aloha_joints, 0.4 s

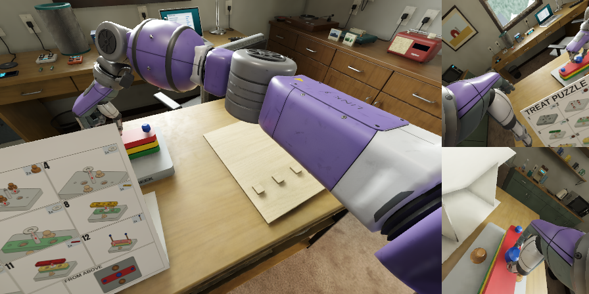R joints 117 9 -79 50 106 -67 -45, 629 59 126, 0 0 -100, 15 99 0, 18, tips 14 23 124, 15 67 125, 7 45 63, -10 44 55. L joints 141 81 -69 105 89 -95 23, 453 398 347, 0 0 -100, -100 0 0, 96, tips 15 12 123, 21 -106 124, 4 -106 125, -13 -107 122. Torso joints 359. Base. Head -27 45. Camera 178 -37 440, 62 -32 -71, -46 -89 0
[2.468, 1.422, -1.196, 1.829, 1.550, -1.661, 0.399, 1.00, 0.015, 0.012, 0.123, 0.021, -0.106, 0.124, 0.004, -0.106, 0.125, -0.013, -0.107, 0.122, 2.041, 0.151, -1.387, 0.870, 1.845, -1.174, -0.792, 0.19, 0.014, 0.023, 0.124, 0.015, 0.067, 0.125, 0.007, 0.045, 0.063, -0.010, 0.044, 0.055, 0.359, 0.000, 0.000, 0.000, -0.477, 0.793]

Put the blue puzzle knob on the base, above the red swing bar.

[2.468, 1.422, -1.195, 1.830, 1.550, -1.662, 0.400, 1.00, 0.015, 0.012, 0.123, 0.021, -0.106, 0.124, 0.004, -0.106, 0.125, -0.013, -0.107, 0.122, 2.039, 0.158, -1.392, 0.888, 1.836, -1.160, -0.766, 0.03, 0.016, 0.040, 0.120, 0.018, 0.050, 0.120, 0.007, 0.045, 0.063, -0.010, 0.044, 0.055, 0.359, 0.000, 0.000, 0.000, -0.478, 0.793]
